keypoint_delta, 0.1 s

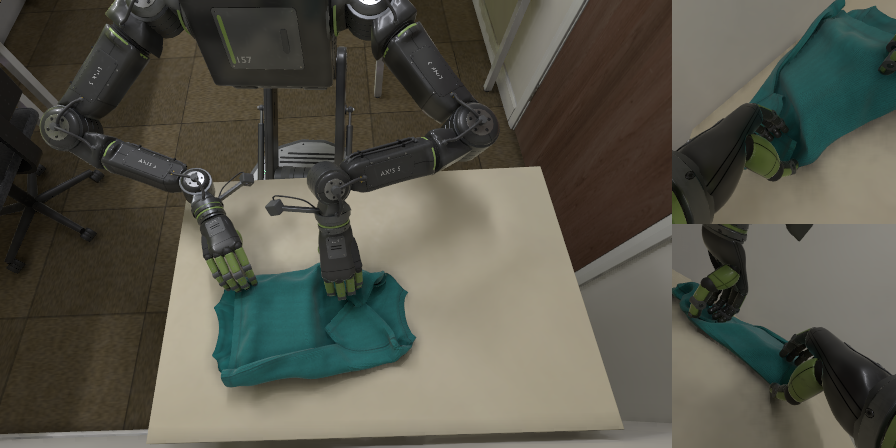R -214 746 246, 34 70 -63, 33 -71 -62, 45, tips 14 17 124, 21 77 125, 4 77 125, -13 77 122, -28 79 109. L -38 755 246, 0 100 1, -13 0 99, 45, tips 14 -17 124, 21 -77 125, 4 -77 125, -13 -77 122, -28 -80 109. Base. Camera 780, -4 90 44, 100 4 0

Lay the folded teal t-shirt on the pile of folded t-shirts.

R502500494499502502502496496t500500500i500500500r500500500l500500500 L500502500t500500500i500500500m500500500r500500500l500499500 B500500500
